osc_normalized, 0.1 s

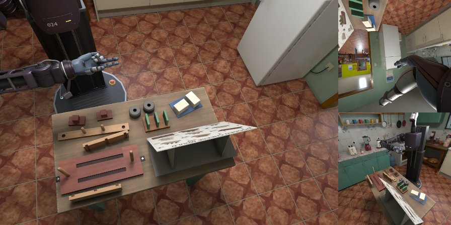R 437 101 370, 45 80 40, -57 61 -56, 81, tips 13 -11 103, 20 89 104, 5 90 105, -9 33 56, -18 33 50. Base. Camera 937 16 986, -37 28 -88, 43 90 11

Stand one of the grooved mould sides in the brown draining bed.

[0.003, 0.002, -0.116, -0.151, -0.326, 0.059, -1.00, 0.000, 0.000, 0.000, 0.000, 0.000, 0.000, 0.000, 0.000, 0.000, 0.000, 0.000, 0.000, 0.000, 0.000, 0.000, 0.000, 0.000, 0.000]
